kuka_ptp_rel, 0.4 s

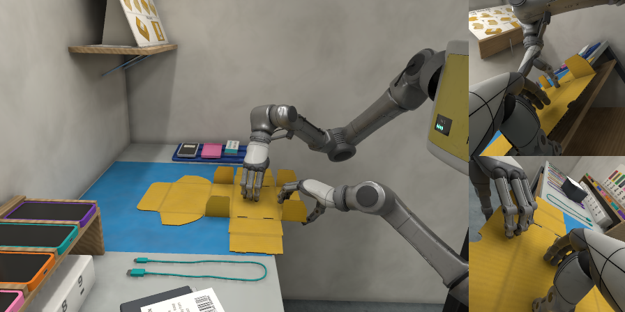R joints 21 34 -18 117 64 -87 -28, 551 -195 868, 1 0 -100, 30 95 0, 66, tips 12 9 133, 24 92 135, 6 91 135, -11 93 131. L joints 0 8 -57 118 -21 -45 25, 445 -110 856, 42 -35 -84, -64 54 -55, 66, tips 12 -9 134, 25 -92 136, 7 -92 135, -11 -93 131. Torso joints 745. Base. Camera 633 731 1316, -1 -94 -34, -100 0 3

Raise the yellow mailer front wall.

R: PTP_REL {A1 0.00, A2 -0.12, A3 -0.18, A4 -0.50, A5 -0.03, A6 0.26, A7 -0.44}
R: GRIP(66.4)
R: SET_index({index_x 0.6, index_y 0.5, index_z 0.9})
R: SET_middle({middle_x 1.0, middle_y 0.7, middle_z 0.6})
L: PTP_REL {A1 8.02, A2 2.33, A3 -1.56, A4 2.97, A5 2.05, A6 -7.07, A7 5.51}
L: GRIP(55.3)
